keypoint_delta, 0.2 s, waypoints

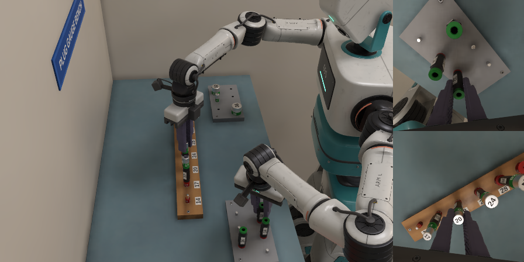R -37 864 957, 0 100 0, 57 0 82, 19. L 179 933 764, 14 96 23, -86 0 51, 19. Base. Camera 991, 0 65 76, 100 0 0

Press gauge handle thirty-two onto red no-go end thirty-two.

R499517501505500508494500492 L499500500509500495492500505
